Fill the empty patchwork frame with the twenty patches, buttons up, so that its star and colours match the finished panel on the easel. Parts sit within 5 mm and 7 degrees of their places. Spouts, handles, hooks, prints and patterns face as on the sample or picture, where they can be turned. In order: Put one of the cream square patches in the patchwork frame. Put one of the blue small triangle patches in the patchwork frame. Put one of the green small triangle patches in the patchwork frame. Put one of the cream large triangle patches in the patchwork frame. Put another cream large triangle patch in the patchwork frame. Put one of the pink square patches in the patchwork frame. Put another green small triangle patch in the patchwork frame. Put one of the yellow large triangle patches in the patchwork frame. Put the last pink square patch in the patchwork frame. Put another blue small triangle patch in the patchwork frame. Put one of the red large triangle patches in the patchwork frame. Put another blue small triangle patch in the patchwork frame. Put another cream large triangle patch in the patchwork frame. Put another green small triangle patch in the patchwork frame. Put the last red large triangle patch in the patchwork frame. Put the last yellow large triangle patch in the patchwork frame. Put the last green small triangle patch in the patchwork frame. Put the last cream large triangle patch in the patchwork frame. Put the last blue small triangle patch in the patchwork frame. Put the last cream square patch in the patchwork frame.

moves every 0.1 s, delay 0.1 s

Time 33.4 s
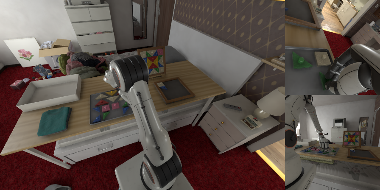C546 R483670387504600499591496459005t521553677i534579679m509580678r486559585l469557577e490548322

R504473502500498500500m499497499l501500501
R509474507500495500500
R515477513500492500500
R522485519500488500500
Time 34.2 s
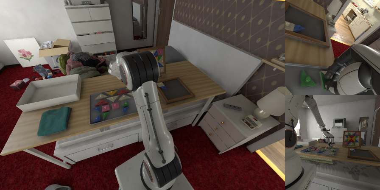C546 R498656400504600499599496487004t522554677i534578678m509580678r486559585l470557577e499543317

R532499528501482500500
R533499528501482499500
R533499528502482499500
R532499528502482500500
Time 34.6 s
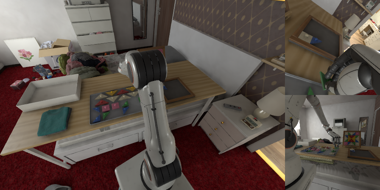C546 R512656413504600499599496514004t522554677i534578678m509580678r486559585l470557577e505542317

R532499528501482500500
R532500528501482499500
R532500528502482499500
R532499529502481500500
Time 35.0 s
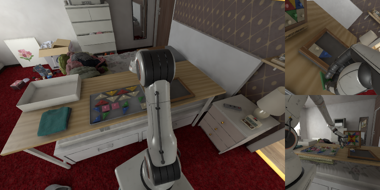C546 R526656425504600500591496540004t522554677i534578678m509580678r486559585l470557577e511542318

R532499528502482500500
R533499528502482500500
R532500528502482500500
R532501529502482500500
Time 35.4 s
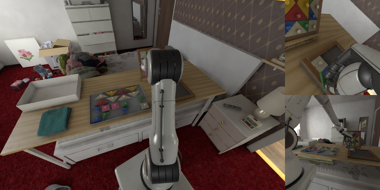C546 R540656438503600501577497564004t522554677i534578678m509580678r486559585l470557577e518543322

R532503529502482500500
R531505527502482500500
R528507524502483500500
R522507520502485500500
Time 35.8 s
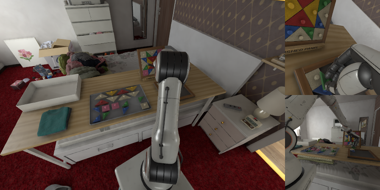C546 R553659450503600502556497583004t522554677i534578678m509580678r486559585l470557577e525548328

R517506515502488501500
R511503509502492500500
R505501503502495500500
R500500500
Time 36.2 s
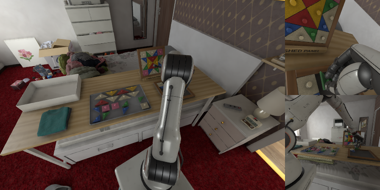C546 R560661456502600503542496591004t522554677i534578678m509580678r486559585l470557577e529551331

hold
hold
R500499499
hold
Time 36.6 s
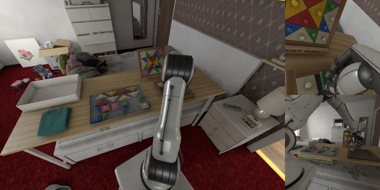C546 R560662456502600504541496591004t522554677i534578678m509580678r486559585l470557577e530551331

R500501498500498501500
R499504497499496501500
R499507497499495501500
R500507498500495501500
